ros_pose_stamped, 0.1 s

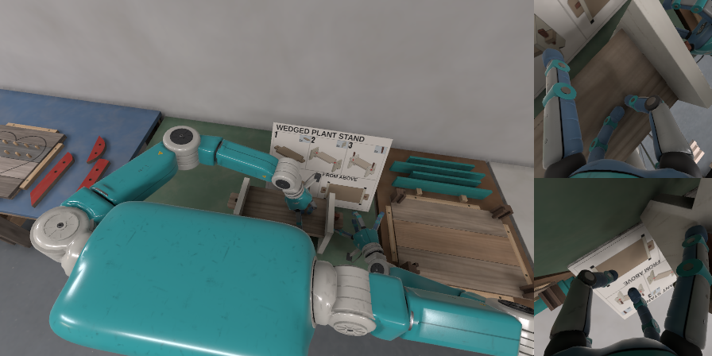R 351 -401 79, 92 27 -27, 20 27 94, 24, tips 0 -19 123, 93 0 111, 0 19 123, -95 0 110. L 318 -216 133, 0 -38 -93, -2 -93 38, 6, tips 0 12 123, 91 0 113, 0 -7 119, -96 0 108. Base. Camera -84 -133 878, 57 7 -82, 16 -99 2
right_pose: {position: {x: 0.3513, y: -0.4005, z: 0.0786}, orientation: {x: 0.411, y: 0.685, z: 0.443, w: 0.408}}
right_gripper: {position: 0.0242}
right_thumb: {thumb_x: 0.0000, thumb_y: -0.0185, thumb_z: 0.1230}
right_index: {index_x: 0.0928, index_y: 0.0000, index_z: 0.1114}
right_middle: {middle_x: 0.0000, middle_y: 0.0191, middle_z: 0.1229}
right_ring: {ring_x: -0.0950, ring_y: 0.0000, ring_z: 0.1097}
left_pose: {position: {x: 0.3177, y: -0.2159, z: 0.1334}, orientation: {x: 0.981, y: -0.008, z: 0.001, w: 0.192}}
left_gripper: {position: 0.0058}
left_thumb: {thumb_x: 0.0000, thumb_y: 0.0124, thumb_z: 0.1231}
left_index: {index_x: 0.0915, index_y: 0.0000, index_z: 0.1126}
left_middle: {middle_x: 0.0000, middle_y: -0.0069, middle_z: 0.1186}
left_ring: {ring_x: -0.0963, ring_y: 0.0000, ring_z: 0.1084}
base: {forward: 0.0000, left: 0.0000, turn_left: 0.000}

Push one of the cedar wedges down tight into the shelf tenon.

right_pose: {position: {x: 0.3550, y: -0.3952, z: 0.0909}, orientation: {x: 0.435, y: 0.664, z: 0.470, w: 0.385}}
right_gripper: {position: 0.0240}
right_thumb: {thumb_x: 0.0000, thumb_y: -0.0181, thumb_z: 0.1228}
right_index: {index_x: 0.1018, index_y: 0.0000, index_z: 0.1026}
right_middle: {middle_x: 0.0000, middle_y: 0.0192, middle_z: 0.1229}
right_ring: {ring_x: -0.0962, ring_y: 0.0000, ring_z: 0.1087}
left_pose: {position: {x: 0.3160, y: -0.2165, z: 0.1162}, orientation: {x: 0.982, y: -0.008, z: -0.001, w: 0.190}}
left_gripper: {position: 0.0502}
left_thumb: {thumb_x: 0.0000, thumb_y: 0.0125, thumb_z: 0.1232}
left_index: {index_x: 0.0951, index_y: 0.0000, index_z: 0.1091}
left_middle: {middle_x: 0.0000, middle_y: -0.0512, middle_z: 0.1293}
left_ring: {ring_x: -0.0967, ring_y: 0.0000, ring_z: 0.1086}
